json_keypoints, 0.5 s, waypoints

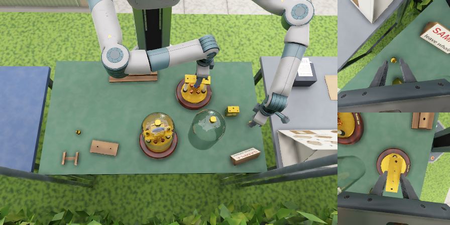R 482 158 170, -1 0 -100, -98 20 1, 42. L 688 420 45, 0 0 -100, 75 -66 0, 39. Base. Camera 987 -85 1189, -33 8 -94, 14 99 3
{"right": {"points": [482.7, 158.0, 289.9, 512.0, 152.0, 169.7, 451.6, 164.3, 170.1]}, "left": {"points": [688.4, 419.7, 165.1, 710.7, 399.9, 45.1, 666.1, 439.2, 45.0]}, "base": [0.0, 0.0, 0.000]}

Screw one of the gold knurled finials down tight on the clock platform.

{"right": {"points": [483.1, 157.3, 271.4, 507.5, 152.3, 151.2, 457.2, 162.6, 151.5]}, "left": {"points": [689.1, 420.0, 136.0, 711.5, 400.1, 16.1, 667.0, 439.4, 15.9]}, "base": [-0.1, 0.0, 0.000]}
